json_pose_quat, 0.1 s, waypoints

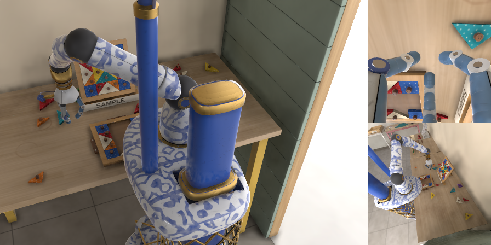R 386 327 68, -2 0 -100, 86 -52 -1, 32, tips 0 -24 147, 20 12 146, -21 12 146. Base. Camera -854 412 1107, 68 -31 -67, -39 -92 4
{"arm": {"position": [0.386, 0.327, 0.068], "rotation": [0.002, -0.871, -0.491, 0.009], "gripper": 0.032, "thumb": [0.000, -0.024, 0.147], "index": [0.020, 0.012, 0.146], "middle": [-0.021, 0.012, 0.146]}, "base": [0.000, 0.000, 0.000]}

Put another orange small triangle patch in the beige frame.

{"arm": {"position": [0.438, 0.393, 0.065], "rotation": [0.006, -0.913, -0.407, 0.006], "thumb": [0.000, -0.025, 0.147], "index": [0.021, 0.012, 0.146]}, "base": [-0.001, 0.000, 0.000]}
